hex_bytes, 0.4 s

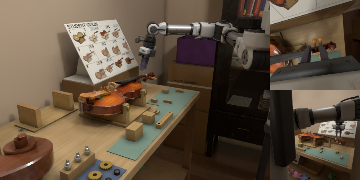R 47 333 1354, -21 97 10, 48 2 88, 26. Base. Camera 464, 0 33 95, 100 0 0

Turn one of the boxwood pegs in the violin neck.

8A57D49357FC56B7FDC27800800800
